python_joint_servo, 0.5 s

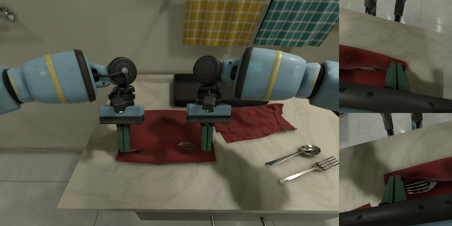R joints 129 23 -102 84 126 -99 60, 456 -105 843, -57 0 -82, 0 100 0, 2. L joints 127 27 -100 86 -56 100 -121, 456 130 839, -57 0 -82, 1 100 0, 2. Torso joints 302. Base. Head 0 45. Camera 227 0 1205, 71 0 -71, 0 -100 0
right.servo_j([2.253, 0.396, -1.778, 1.465, 2.201, -1.722, 1.053])
right.gripper.move(0.002)
left.servo_j([2.221, 0.464, -1.740, 1.500, -0.984, 1.754, -2.112])
left.gripper.move(0.002)
torso.move(0.302)
base.move(0.000, 0.000, 0.000)
head.move(0.001, 0.784)

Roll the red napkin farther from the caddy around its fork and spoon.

right.servo_j([2.219, 0.319, -1.808, 1.273, 2.250, -1.807, 0.953])
right.gripper.move(0.003)
left.servo_j([2.179, 0.392, -1.748, 1.320, -0.956, 1.839, -2.197])
left.gripper.move(0.001)
torso.move(0.300)
